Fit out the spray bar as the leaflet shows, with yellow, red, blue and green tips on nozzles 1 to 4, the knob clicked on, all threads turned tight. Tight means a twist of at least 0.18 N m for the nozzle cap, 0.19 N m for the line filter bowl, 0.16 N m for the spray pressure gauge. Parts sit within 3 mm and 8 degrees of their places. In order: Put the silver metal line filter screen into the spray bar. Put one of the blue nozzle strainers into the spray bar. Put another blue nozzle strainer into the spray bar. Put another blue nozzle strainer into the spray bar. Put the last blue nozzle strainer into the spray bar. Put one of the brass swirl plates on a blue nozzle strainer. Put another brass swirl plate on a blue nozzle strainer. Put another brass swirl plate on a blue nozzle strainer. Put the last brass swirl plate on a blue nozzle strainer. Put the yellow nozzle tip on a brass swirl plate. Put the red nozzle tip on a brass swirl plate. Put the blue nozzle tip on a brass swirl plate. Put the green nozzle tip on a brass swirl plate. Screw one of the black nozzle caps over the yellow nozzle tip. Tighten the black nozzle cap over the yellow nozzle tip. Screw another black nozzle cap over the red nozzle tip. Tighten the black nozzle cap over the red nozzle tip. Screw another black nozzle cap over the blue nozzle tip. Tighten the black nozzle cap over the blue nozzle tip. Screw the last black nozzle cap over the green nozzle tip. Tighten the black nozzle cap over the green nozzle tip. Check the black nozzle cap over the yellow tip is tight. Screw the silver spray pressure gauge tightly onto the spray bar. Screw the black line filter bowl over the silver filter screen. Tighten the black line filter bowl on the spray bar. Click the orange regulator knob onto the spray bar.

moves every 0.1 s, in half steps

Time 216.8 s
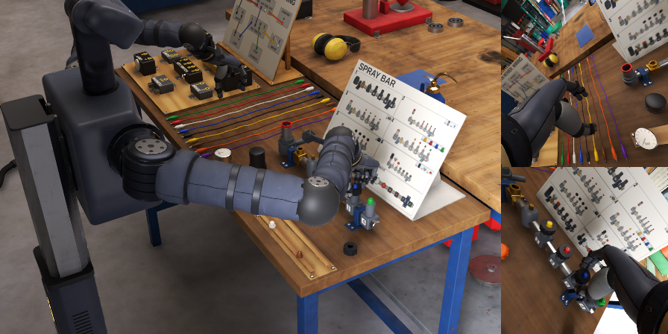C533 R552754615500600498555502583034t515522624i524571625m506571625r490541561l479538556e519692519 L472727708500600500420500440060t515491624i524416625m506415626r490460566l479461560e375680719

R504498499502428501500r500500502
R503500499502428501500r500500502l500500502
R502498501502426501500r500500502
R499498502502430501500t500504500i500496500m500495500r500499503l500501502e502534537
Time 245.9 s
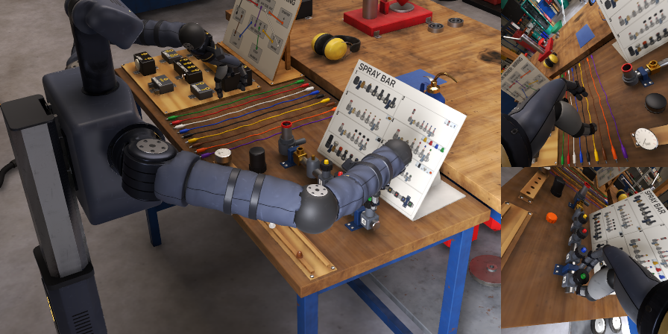C533 R560753600500600500487500599030t515522624i524569625m506566626r490540566l479539560e518695516 L472727708500600500420500440060t515491624i524416625m506415626r490460566l479461560e375681719

R501500498498538499500t501513498i499496500m500496498r500500497l500500498
R501502498498562499500t501511498l501500497e492470461
R498500499500572500500i500496499m500495498r500500497
R498500499500570500500t501511498i500495499m499494498r500500497l501500497
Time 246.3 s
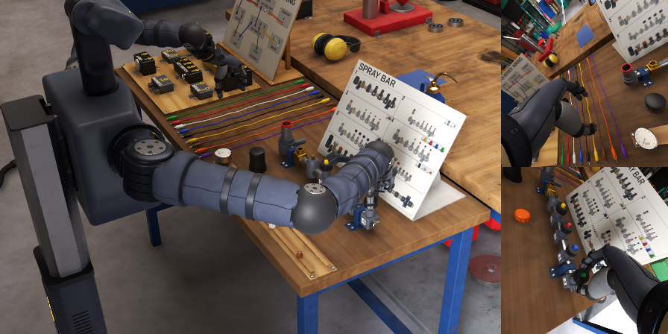C533 R560753600500600499525501597027t515525624i524568626m507567625r490540563l479539557e516690510 L472727708500600500420500440060t515491624i524416625m506415626r490460566l479461560e375681719

R500500500500568500500i499494498m499493497r500500497e498470489
R498500499500566500500t503514497i499494498m499492497r500500497l500500498
R498500499501570498500i499494498m500492497r500500497l500500498
R499500502500574500500l500500498e507496517
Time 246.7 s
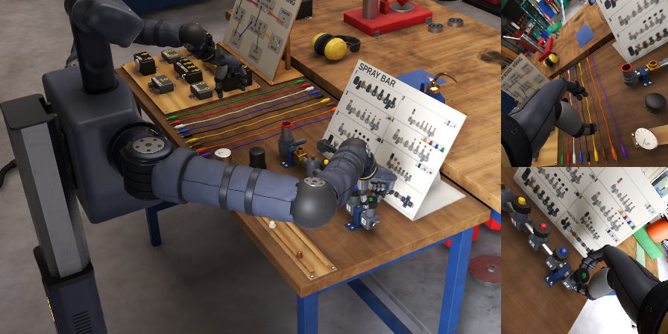C533 R560753600500600500573500568027t515526624i524568625m506567625r490540559l479539554e516686509 L472727708500600500420500440060t515491624i524416625m506415626r490460566l479461560e375680719

R499500502500578500500t502515496i499492498r500501498l500501498
R499500502500590500500
R501500503500604500500r499501499l500501499e518510570
R501500503498612499500r499501499l500501499
